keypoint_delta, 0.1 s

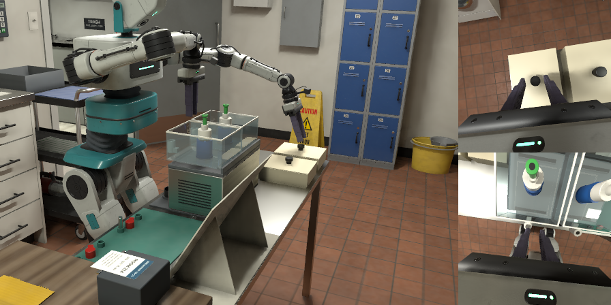R -127 403 1658, 0 100 0, -39 0 -92, 26. L 338 569 1934, 32 94 -13, -39 0 -92, 50. Base. Camera 687, 1 32 95, 100 -3 0

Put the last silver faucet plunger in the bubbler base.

R478493450502500503498500495 L500500500500500500500499500 B500500500
